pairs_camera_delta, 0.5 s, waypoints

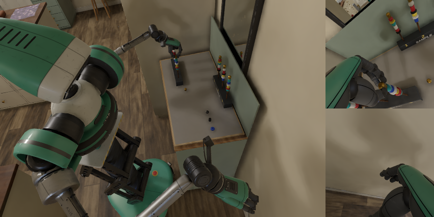R 218 272 652, 14 60 78, 96 9 -25, 96, tips 15 -12 123, 21 106 124, 4 106 125, -13 107 122, -28 104 102. L 80 -329 1288, 13 61 78, -94 32 -8, 8, tips 16 -36 124, 24 -59 125, 6 -60 125, -10 -40 62, -21 -40 56. Base. Camera 1865, -14 -60 -78

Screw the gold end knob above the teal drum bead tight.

R: position x=+0 y=+0 z=+0 | L: position x=+0 y=-1 z=+1 rotation rx=+8.6 ry=+38.9 rz=+49.8 grip=-8 thumb thumb_x=+2 thumb_y=-17 thumb_z=-7 index index_x=-2 index_y=+9 index_z=-3 middle middle_x=+0 middle_y=+10 middle_z=-4 ring ring_x=+0 ring_y=-1 ring_z=-5 little little_x=+0 little_y=-1 little_z=-3 | base forward=+0 left=+0 turn_left=+0.0
